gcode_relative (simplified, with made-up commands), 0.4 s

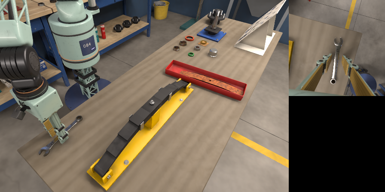R 662 -567 25, 0 0 -100, -99 -13 0, 46. Camera 1173 -673 645, -43 56 -71, 78 62 2

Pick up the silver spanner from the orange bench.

G91 G1 X-0.4 Y0.1 Z0.5 A0.0 B0.0 C0.0 S36.1
